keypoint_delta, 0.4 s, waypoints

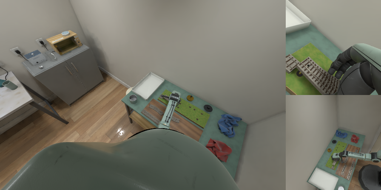R 290 873 543, 3 100 6, 52 -7 85, 48, tips 20 21 149, 31 86 150, 8 89 149, -13 52 67. Base. Camera 946, 0 82 57, 100 0 0

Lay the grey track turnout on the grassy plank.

R501519515502496495480505476t501509499i499495499m500497499r500499500 B500500500
